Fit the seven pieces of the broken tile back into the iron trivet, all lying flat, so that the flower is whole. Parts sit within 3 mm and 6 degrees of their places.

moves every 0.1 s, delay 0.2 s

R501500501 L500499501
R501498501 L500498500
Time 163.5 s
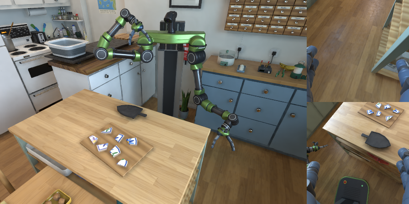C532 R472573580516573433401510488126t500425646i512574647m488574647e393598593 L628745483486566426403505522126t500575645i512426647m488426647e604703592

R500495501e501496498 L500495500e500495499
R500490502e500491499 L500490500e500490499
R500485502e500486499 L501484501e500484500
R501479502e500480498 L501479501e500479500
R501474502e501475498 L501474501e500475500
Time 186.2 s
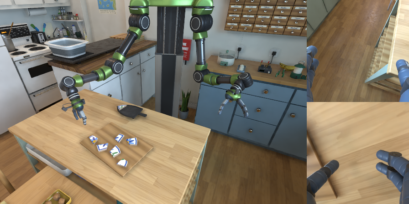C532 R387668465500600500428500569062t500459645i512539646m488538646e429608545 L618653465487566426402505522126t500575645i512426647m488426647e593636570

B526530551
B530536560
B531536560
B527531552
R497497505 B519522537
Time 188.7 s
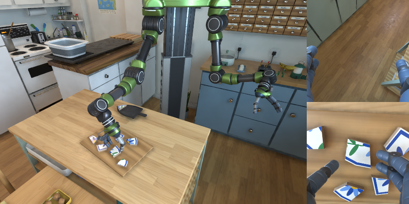C532 R449673415500600501413500549062t500459645i512539646m488538646e469607502 L672653472506566425400505497126t500575645i512426647m488426647e622636567

R500513501499500500500t500510500i500495500m500495500
R500509501t500505500
Rt500505500i500495500m500495500
R500502501t500504500i500495500m500495500
Rt500500501i500499500m500499500
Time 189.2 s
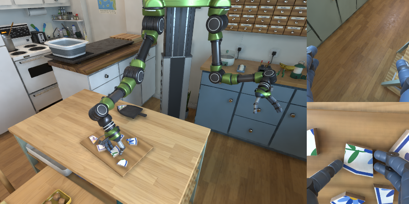C532 R449679415500600500413500549051t500466645i512534646m488533646e468606501 L672653472506566425400505497126t500575645i512426647m488426647e622636567

Rt500504500i500497500m500497500
Rt500510498i500493499m500493499
Rt500514496i500490498m500490498
Rm500489498
Rt500513497i500488498m500487498
R501499501
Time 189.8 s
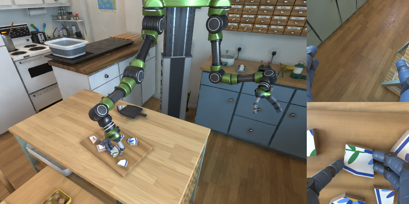C532 R449679415500600500413500549046t500469645i512532646m488532646e468606501 L672653472506566425400505497126t500575645i512426647m488426647e622636567

R501491502
R500483504498498501500
R498475510490490504500
R497472519481481509500
R497473529473469517500
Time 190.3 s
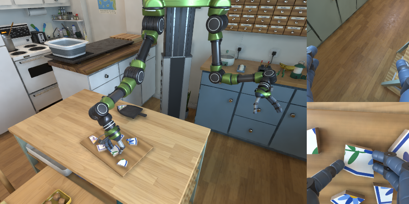C532 R448675415499600497411500546045t500469645i512531646m488532647e469609503 L672653472506566425400505497126t500575645i512426647m488426647e622636567

R497475537468459525500
R497479545469451534500
R497483550474446540500
R498486555484444546500
R498488559494444550500
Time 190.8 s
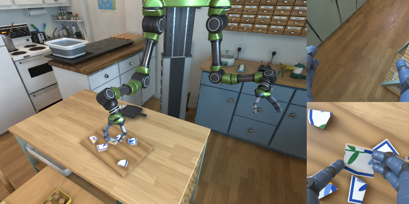C532 R446666428481587454403477498045t500469645i512531646m488531647e479629529 L672653472506566425400505497126t500575645i512426647m488426647e622636567

R499490564505445551500
R500493568515446551500
R501495572522447551500
R502497574527448550500
R503499577532448546500
